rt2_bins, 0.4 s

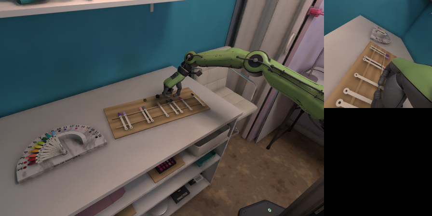R 479 -665 75, 1 6 -100, 100 3 1, 6, tips 17 32 107, 18 62 108, 7 44 74, -10 40 66. Base. Camera 799 64 659, -27 -72 -64, -95 31 4

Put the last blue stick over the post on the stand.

0 128 128 128 128 128 128 239 128 128 128 128 128 128 128 128 128 128 128 128 103 128 128
